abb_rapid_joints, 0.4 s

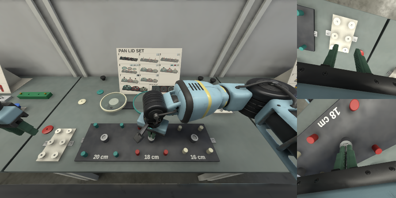R joints 109 18 -95 113 -96 85 -62, 377 -16 54, -1 1 -100, 37 93 0, 5. L joints 113 92 -81 124 94 -96 32, 348 450 148, 0 0 -100, 0 100 0, 40. Torso joints 432. Base. Head 0 46. Camera 181 0 493, 70 0 -72, 0 -100 0
T_ROB_R: MoveAbsJ [109.2,17.8,-95.1,113.3,-96.2,85.4,-62.4], vmax, fine, tool0;
T_ROB_R: g_MoveTo 4.6;
T_ROB_L: MoveAbsJ [112.7,92.2,-81.5,123.9,94.2,-96.0,31.8], vmax, fine, tool0;
T_ROB_L: g_MoveTo 40.2;
Set_torso [432.2];
Set_base [0.0,0.0,0.0];
Set_head [-0.1,45.9];

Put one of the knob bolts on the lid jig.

T_ROB_R: g_MoveTo 15.6;
Set_base [0.0,0.1,0.0];
